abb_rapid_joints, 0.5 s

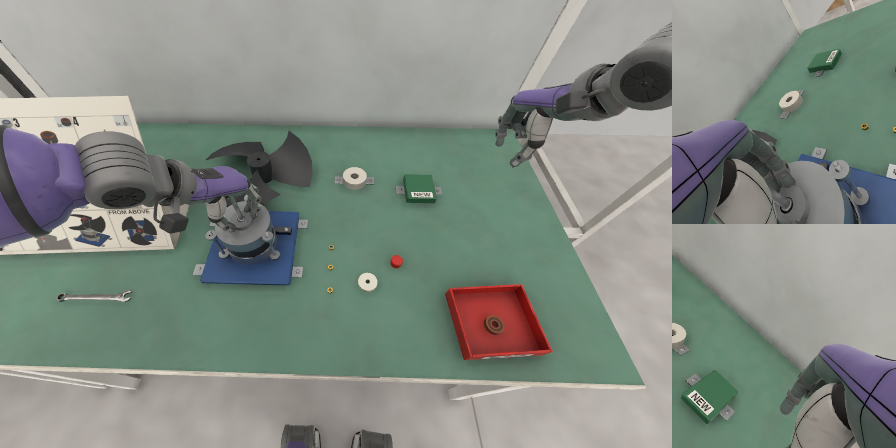R joints 86 64 -71 104 65 -61 29, 530 -268 202, 0 0 -100, 97 23 0, 22, tips 15 21 124, 15 73 126, 7 43 74, -10 40 66. L joints 93 72 -102 123 53 -39 32, 414 208 106, 1 0 -100, -83 56 -1, 30, tips 15 -25 124, 24 -69 125, 6 -70 125, -10 -43 56. Torso joints 504. Base. Head 4 55. Camera 114 5 538, 57 4 -82, 8 -100 0
T_ROB_R: MoveAbsJ [86.0,64.1,-70.7,104.0,65.1,-60.6,29.1], vmax, fine, tool0;
T_ROB_R: g_MoveTo 22.5;
T_ROB_R: Set_thumb [14.8,20.7,124.4];
T_ROB_R: Set_index [15.1,73.1,125.7];
T_ROB_R: Set_middle [6.7,43.3,73.9];
T_ROB_R: Set_ring [-9.8,39.9,65.8];
T_ROB_L: MoveAbsJ [93.1,72.3,-102.0,123.2,53.4,-38.7,31.8], vmax, fine, tool0;
T_ROB_L: g_MoveTo 30.1;
T_ROB_L: Set_thumb [14.9,-24.6,124.1];
T_ROB_L: Set_index [23.6,-69.4,125.1];
T_ROB_L: Set_middle [6.1,-70.1,124.8];
T_ROB_L: Set_ring [-10.0,-42.7,55.8];
Set_torso [504.2];
Set_base [0.0,0.0,0.0];
Set_head [4.3,55.1];

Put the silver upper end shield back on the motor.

T_ROB_R: Set_thumb [14.9,20.5,124.4];
T_ROB_R: Set_index [15.1,72.2,125.7];
T_ROB_R: Set_middle [6.6,44.0,73.3];
T_ROB_R: Set_ring [-9.8,39.9,65.9];
T_ROB_L: MoveAbsJ [93.0,72.3,-102.0,123.1,53.2,-38.6,31.9], vmax, fine, tool0;
T_ROB_L: g_MoveTo 43.8;
T_ROB_L: Set_thumb [14.8,-16.6,124.2];
T_ROB_L: Set_index [23.8,-75.5,125.4];
T_ROB_L: Set_middle [6.1,-76.1,125.1];
T_ROB_L: Set_ring [-10.0,-41.7,59.3];
Set_base [0.0,-0.1,0.0];
